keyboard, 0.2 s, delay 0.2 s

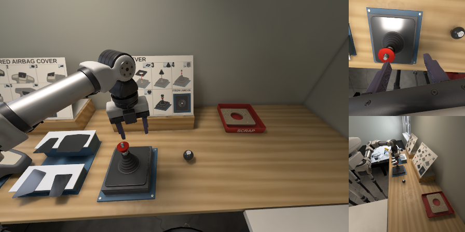R -133 348 337, 1 100 0, 94 -1 33, 64. Base. Camera 575, 0 63 77, 100 0 0

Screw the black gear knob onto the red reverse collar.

> d44 f2 w10 q12
